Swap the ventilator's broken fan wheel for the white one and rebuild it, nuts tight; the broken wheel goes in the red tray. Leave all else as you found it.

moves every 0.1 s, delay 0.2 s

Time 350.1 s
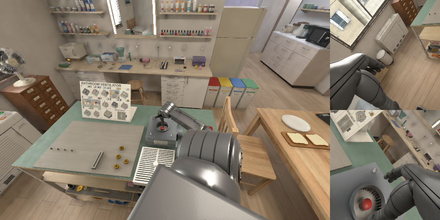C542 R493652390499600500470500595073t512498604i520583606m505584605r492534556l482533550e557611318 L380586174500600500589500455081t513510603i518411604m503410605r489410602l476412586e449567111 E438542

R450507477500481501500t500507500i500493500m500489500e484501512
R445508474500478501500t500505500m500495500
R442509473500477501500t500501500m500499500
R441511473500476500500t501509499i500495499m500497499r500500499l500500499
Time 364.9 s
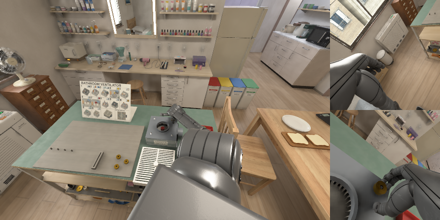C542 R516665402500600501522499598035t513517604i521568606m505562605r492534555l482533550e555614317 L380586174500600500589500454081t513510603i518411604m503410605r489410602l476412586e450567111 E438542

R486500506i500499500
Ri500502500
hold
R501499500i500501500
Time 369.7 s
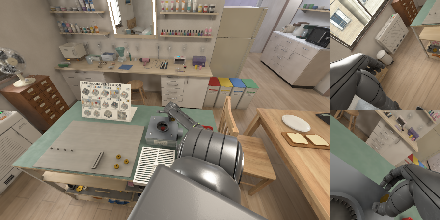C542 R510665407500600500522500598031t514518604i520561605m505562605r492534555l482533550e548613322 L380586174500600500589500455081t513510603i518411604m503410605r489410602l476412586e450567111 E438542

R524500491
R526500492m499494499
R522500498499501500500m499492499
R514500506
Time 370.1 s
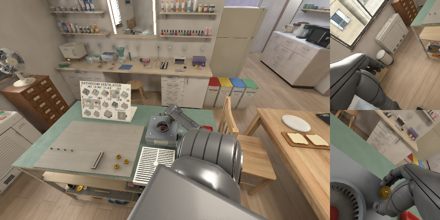C542 R514665403500600501522499598036t513517604i521565605m506567606r492534555l482533550e554613318 L380586174500600500589500455081t513510603i518411604m503410605r489410602l476412586e450567111 E438542

R500500511i498493500m500499500
R488500511i499496500m500501500
R487500507i500499500
R491499503i500501500m500501500
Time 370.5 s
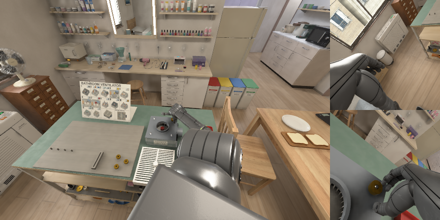C542 R516665405500600500522500597031t513517604i520562605m505561605r492534555l482533550e553613320 L380586174500600500589500455081t513510603i518411604m503410605r489410602l476412586e449567111 E438542

hold
Ri500501500
hold
hold
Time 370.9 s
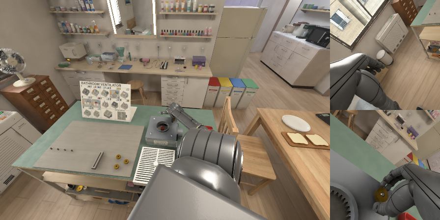C542 R514665406500600500523500597032t513517604i520562605m505562605r492534555l482533550e552613321 L380586174500600500589500455081t513510603i518411604m503410605r489410602l476412586e450567111 E438542

R505500505
R508500510
R499500513
R488500511
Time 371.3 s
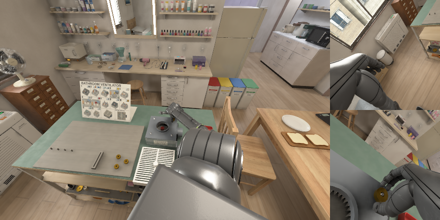C542 R514665406500600500523500597032t513517604i520562605m505562605r492534555l482533550e551613321 L380586174500600500589500455081t513510603i518411604m503410605r489410602l476412586e449567111 E438542

R483500502
R484500492t502507500
R489500484t503508500
R494500480t501503500
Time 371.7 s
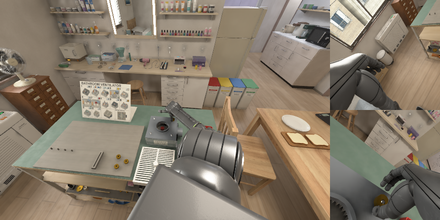C542 R512665410500600500523500597038t511511605i520562605m505562605r492534555l482533550e548612324 L380586174500600500589500455081t513510603i518411604m503410605r489410602l476412586e449567112 E438542

R505499483t501500500e513501490
R516499488t500499500
R524500491t500499500
R527501492m499493499
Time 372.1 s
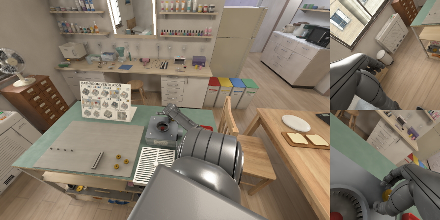C542 R509665404500600500522500597033t513518604i520562605m505565606r492534555l482533550e550614320 L380586174500600500589500455081t513510603i518411604m503410605r489410602l476412586e450567111 E438542

R522501498m499492499
R515500507i499494500
R508499516i499493500m500499500
R502499520m500501500
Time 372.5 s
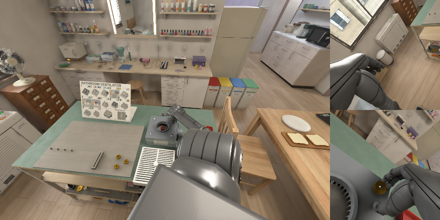C542 R516665402500600500522500597035t513517604i521568606m505562605r492534555l482533550e555613317 L380586174500600500589500454081t513510603i518411604m503410605r489410602l476412586e450567111 E438542

R494500517i500499500
R486500511i500501500
R481499507m500501500
R480499505
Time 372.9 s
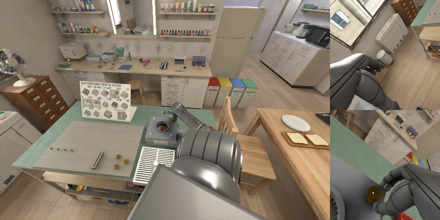C542 R518665408500600500523500597032t513517605i520561606m505561605r492534555l482533550e553611321 L380586174500600500589500455081t513510603i518411604m503410605r489410602l476412586e449567111 E438542

R481499499t507505500
R484500492t508508500
R489500484t506508500
R495500480t501502500
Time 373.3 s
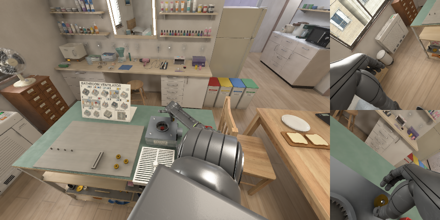C542 R511665410500600500522500597038t510511605i520562606m505562605r492534555l482533550e548612324 L380586174500600500589500455081t513510603i518411604m503410605r489410602l476412586e449567112 E438542

R506499483t498499500
R516499488e517498491
R524500491
R527500492m499493499
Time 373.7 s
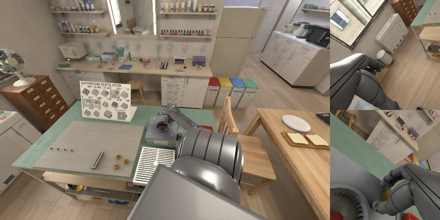C542 R509665404500600500522500597032t514518605i520562606m506565606r492534555l482533550e550614320 L380586174500600500589500455081t513510603i518411604m503410605r489410602l476412586e450567111 E438542

R522500499m499491499
R516500507i499494499m499493499
R508500516i499493499m500499500
R502499520m500502500
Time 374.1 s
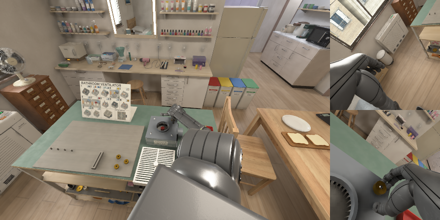C542 R516665402500600500522500597035t513517605i521568606m505562605r492534555l482533550e556612317 L380586174500600500589500454081t513510603i518411604m503410605r489410602l476412586e450567111 E438542

R494500517i499500500
R486500511i500501500
R482500507
R480499505t504502500
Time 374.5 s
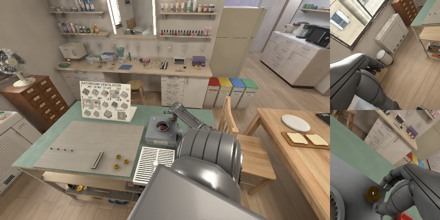C542 R518665408500600500523500597032t512516605i520561605m505562605r492534555l482533550e553611322 L380586174500600500589500455081t513510603i518411604m503410605r489410602l476412586e449567111 E438542

R481499499t507505500
R484499492t508508500
R489500484t506508500
R495500480t501502500
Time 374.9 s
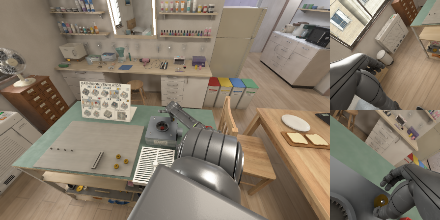C542 R511665409500600500522500597035t512514605i520562605m505562605r492534555l482533550e548612324 L380586174500600500589500455081t513510603i518411604m503410605r489410602l476412586e449567112 E438542

R506500482t499499500
R516499488t498498500
R524500491
R526500492m499493499e520495491
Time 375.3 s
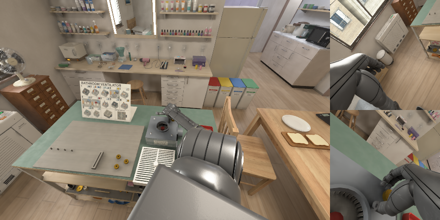C542 R509665404500600500523500597033t514518604i520562605m506565606r492534555l482533550e550614320 L380586174500600500589500455081t513510603i518411604m503410605r489410602l476412586e450567111 E438542

R522500499m499492498
R514500507i498494500m500493499
R500500511i498492500m500499500
R488499510i499496500m500501501
